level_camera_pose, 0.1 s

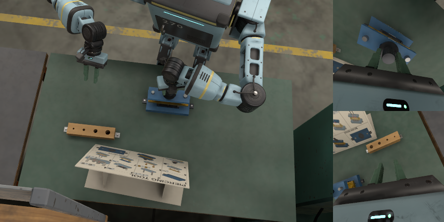R -243 1281 604, -14 82 -56, -96 1 26, 30. L 87 1337 579, 0 100 0, 99 0 17, 40. Base. Camera 2349, 5 94 34, 100 -5 0
R439820401486582444404501526030 L522834395500600500599500517040 B500500500

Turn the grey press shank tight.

L522834395500600500581500559040
